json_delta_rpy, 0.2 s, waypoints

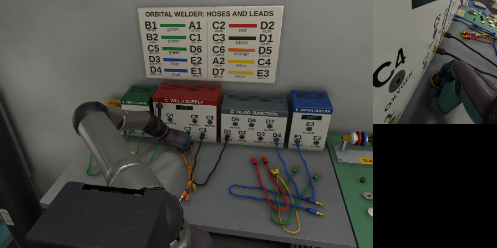R 711 94 -4, 41 0 -91, 1 -100 0, 6, tips 18 32 106, 18 62 108, 7 44 75, -10 40 66, -22 39 59. Base. Camera -317 -161 761, 83 19 -53, 19 -98 -5

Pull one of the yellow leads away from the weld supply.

{"arm": {"position": {"x": -0.7, "y": -0.4, "z": -1.8}, "rotation": {"roll": 0.1, "pitch": 0.1, "yaw": 0.8}, "grip": 0.01, "thumb": {"thumb_x": -0.7, "thumb_y": 5.5, "thumb_z": -0.1}, "index": {"index_x": 1.1, "index_y": -10.5, "index_z": 0.0}, "middle": {"middle_x": 0.0, "middle_y": 0.0, "middle_z": 0.1}, "ring": {"ring_x": -0.1, "ring_y": 0.1, "ring_z": -0.7}, "little": {"little_x": 0.3, "little_y": 0.1, "little_z": -0.7}}, "base": {"forward": 0.0, "left": -0.3, "turn_left": 0.0}}
